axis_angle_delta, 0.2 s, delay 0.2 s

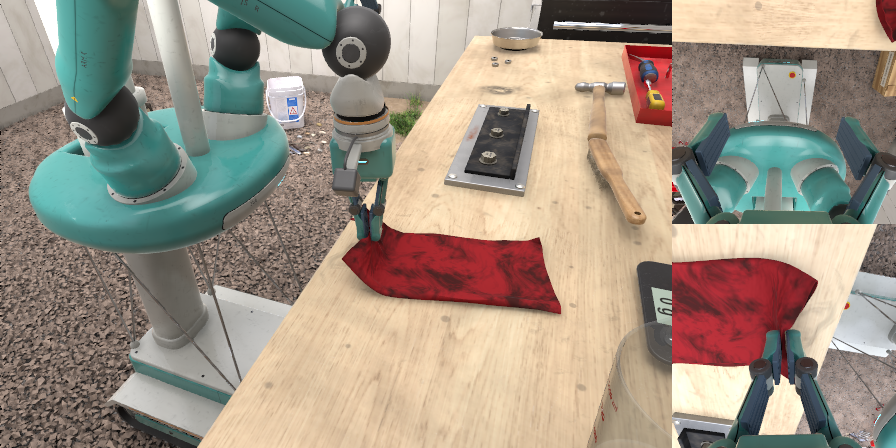R 533 -244 918, 5 1 -100, -98 -20 -5, 4. L 439 -17 1079, 0 0 -100, 0 -100 0, 96. Camera 706 -722 1281, -34 74 -57, 92 39 -5

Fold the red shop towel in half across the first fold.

right position: 7.4 1.5 4.0; rotation: 0.21 -0.98 -0.01 7.2; gripper: 0.0
left position: 0.1 0.0 0.0
